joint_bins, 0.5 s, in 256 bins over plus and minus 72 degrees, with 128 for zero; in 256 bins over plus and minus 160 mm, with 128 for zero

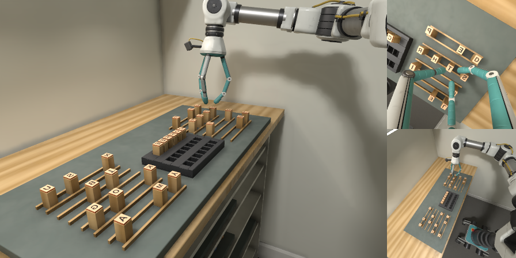R joints 87 72 -77 82 -84 95 -80, 537 -422 96, 0 17 -99, 1 -99 -17, 32, tips 0 -22 200, 19 12 199, -19 12 199. Torso joints 306. Base. Camera 154 386 339, 45 -82 -36, -88 -48 -1

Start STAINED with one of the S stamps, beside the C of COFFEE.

126 129 128 124 127 127 122 47 128 128 128 128 128 128 128 128 128 128 128 128 128
